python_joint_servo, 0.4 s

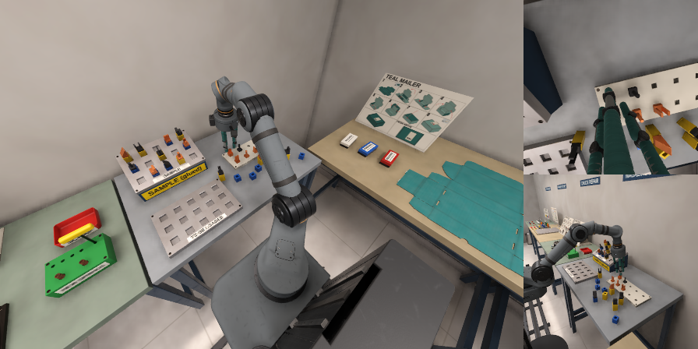R joints 55 -46 41 62 -22 80 -62, 641 -193 77, 15 0 -99, 50 -86 8, 37. Torso joints 702. Base. Camera 0 119 653, 51 -42 -75, -64 -77 0
arm.servo_j([0.952, -0.809, 0.724, 1.090, -0.377, 1.398, -1.074])
arm.gripper.move(0.037)
torso.move(0.702)
base.move(0.000, 0.000, 0.000)

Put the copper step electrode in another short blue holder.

arm.servo_j([0.960, -0.819, 0.735, 1.100, -0.366, 1.368, -1.068])
